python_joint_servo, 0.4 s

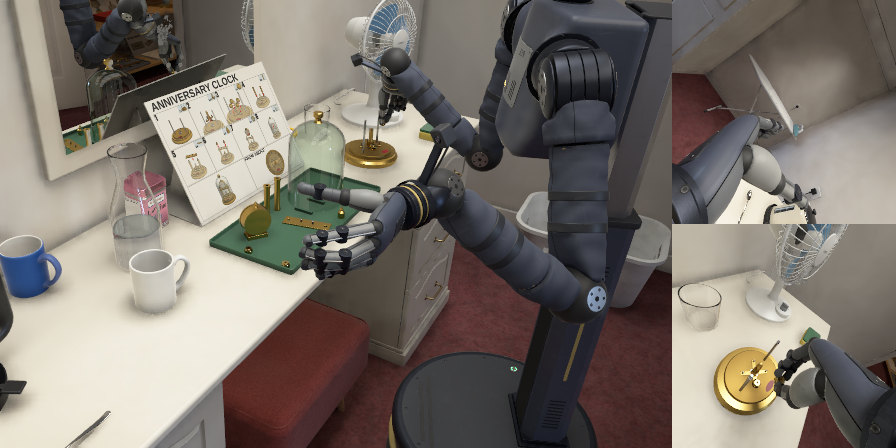R joints 3 4 17 127 -38 -115 68, 363 -432 135, 13 -5 -99, -24 -97 1, 6, tips 15 37 124, 24 57 125, 6 60 125, -10 43 56, -22 41 51. L joints -10 24 33 130 -20 -52 138, 447 562 379, 97 20 12, 19 -98 10, 96, tips 15 12 123, 21 -106 124, 4 -106 125, -13 -107 122, -28 -104 102. Torso joints 728. Camera 373 1229 762, 5 -86 -51, -99 -9 5
right.servo_j([0.059, 0.071, 0.294, 2.208, -0.672, -2.004, 1.184])
right.gripper.move(0.006)
right.move_thumb(0.015, 0.037, 0.124)
right.move_index(0.024, 0.057, 0.125)
right.move_middle(0.006, 0.060, 0.125)
right.move_ring(-0.010, 0.043, 0.056)
right.move_little(-0.022, 0.041, 0.051)
left.servo_j([-0.176, 0.424, 0.576, 2.271, -0.353, -0.914, 2.406])
left.gripper.move(0.096)
left.move_thumb(0.015, 0.012, 0.123)
left.move_index(0.021, -0.106, 0.124)
left.move_middle(0.004, -0.106, 0.125)
left.move_ring(-0.013, -0.107, 0.122)
left.move_little(-0.028, -0.104, 0.102)
torso.move(0.728)

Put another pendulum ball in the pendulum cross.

right.servo_j([0.075, 0.056, 0.382, 2.030, -0.698, -1.918, 1.329])
right.gripper.move(0.000)
right.move_thumb(0.015, 0.041, 0.123)
right.move_index(0.023, 0.054, 0.124)
right.move_middle(0.006, 0.056, 0.124)
right.move_ring(-0.011, 0.043, 0.057)
right.move_little(-0.022, 0.041, 0.052)
